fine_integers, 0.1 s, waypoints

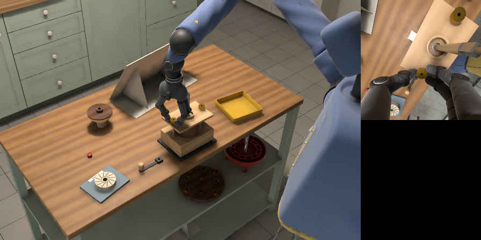R 676 -52 1019, 0 1 -100, -100 -7 0, 23, tips 0 -24 176, 15 22 178, -15 21 178. Camera 24 1093 2122, 36 -67 -64, -87 -49 1
67578,-5235,101862,-22937,21385,25,2264,0,-2368,17637,1517,2151,17764,-1517,2142,17775

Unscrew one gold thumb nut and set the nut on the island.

67501,-5506,101862,-13058,28497,35,2458,0,-2385,17632,1517,2296,17767,-1517,2203,17775
